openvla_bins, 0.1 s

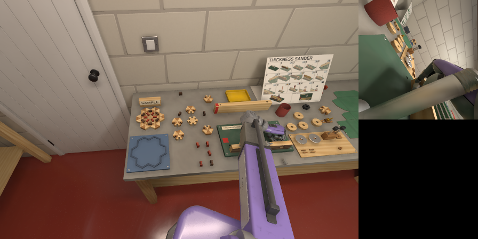R 541 114 900, 43 82 38, 89 -33 -30, 0, tips 15 35 121, 16 62 122, 7 32 75, -8 29 68, -17 31 58. Base. Camera 831, 0 -60 -80

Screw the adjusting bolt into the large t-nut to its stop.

128 128 128 128 128 128 0 128 128 128 127 129 128 128 128 128 128 128 127 128 128 128 128 128 128
